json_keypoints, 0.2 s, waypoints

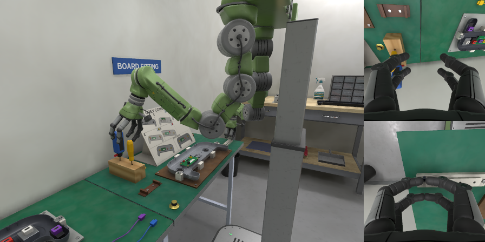R 282 -440 23, 8 -1 -100, 0 100 -1, 3, tips 18 -9 131, 18 10 131, -18 6 130, -18 -6 130. L 446 408 260, 33 19 -93, -2 98 19, 62, tips 18 39 147, 18 -39 147, -18 -39 147, -18 39 147. Base. Camera -146 925 519, 51 -82 -25, -85 -52 -1
{"right": {"points": [271.4, -438.9, 142.5, 281.5, -451.1, 23.0, 281.6, -427.9, 22.9], "thumb": [18.4, -9.0, 130.6], "index": [18.4, 10.2, 130.7], "middle": [-18.4, 6.3, 129.7], "ring": [-18.4, -5.9, 129.8]}, "left": {"points": [406.5, 386.0, 371.3, 445.4, 448.6, 268.1, 446.9, 368.0, 252.4], "thumb": [18.3, 39.4, 146.8], "index": [18.4, -38.7, 146.8], "middle": [-18.4, -38.8, 146.7], "ring": [-18.4, 38.9, 146.8]}, "base": [0.0, 0.0, 0.000]}

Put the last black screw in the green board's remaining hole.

{"right": {"points": [271.2, -439.4, 145.1, 281.3, -450.1, 25.6, 281.4, -430.1, 25.5], "thumb": [18.4, -5.0, 128.4], "index": [18.4, 3.9, 127.7], "middle": [-18.4, 2.8, 127.3], "ring": [-18.4, -2.6, 128.0]}, "left": {"points": [406.6, 385.9, 371.4, 445.5, 448.7, 268.1, 447.0, 367.5, 252.5], "thumb": [18.3, 39.2, 146.8], "index": [18.4, -39.1, 146.8], "middle": [-18.4, -39.2, 146.8], "ring": [-18.4, 39.3, 146.9]}, "base": [0.1, 0.0, 0.000]}
